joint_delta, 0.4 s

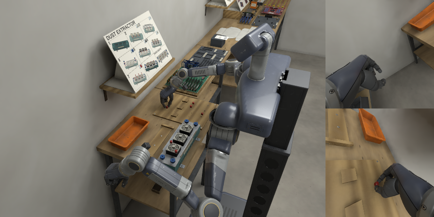R joints 58 73 -97 73 99 -47 -39, 561 -272 15, 0 0 -100, 71 71 -1, 1, tips 15 35 124, 16 59 125, 6 44 69, -10 41 61, -21 40 55. L joints 93 59 -61 101 65 -84 -8, 418 464 153, -1 0 -100, -100 1 1, 11, tips 15 -29 125, 15 -65 126, 7 -44 74, -10 -40 66, -21 -39 60. Torso joints 552. Base. Camera -69 1030 1064, 36 -72 -59, -90 -45 -1

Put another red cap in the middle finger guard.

R504522497523505498523499t501504499i500496499m500500499r500501499l500500499 L500499500500500500500499t501500500i500500500m500500500r500500500l501500500 B500500500
